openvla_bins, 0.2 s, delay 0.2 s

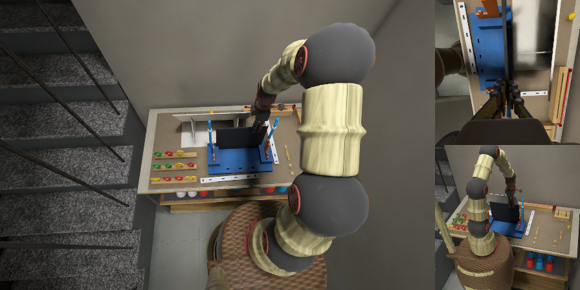R 191 -81 962, -1 49 87, -5 -87 49, 5. Base. Camera 1036, 0 -48 -88

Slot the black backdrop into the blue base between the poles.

127 128 128 128 128 128 0 128 128 128
